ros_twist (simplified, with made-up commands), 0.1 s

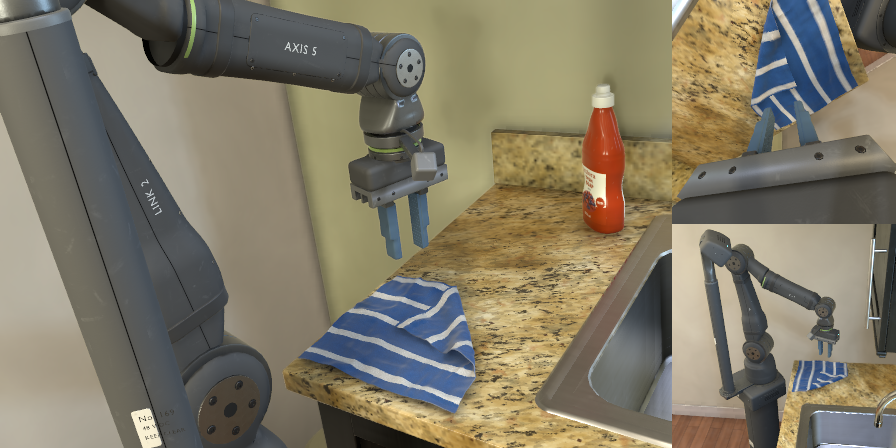R 193 -265 1040, 1 0 -100, -37 93 0, 30. Camera -577 -117 1432, 91 -7 -41, -15 -98 -16

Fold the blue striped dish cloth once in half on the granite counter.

twist: {linear: {x: -0.099, y: 0.004, z: -0.208}, angular: {x: -0.03, y: 0.06, z: 0.18}}
gripper: {position: 0.030}
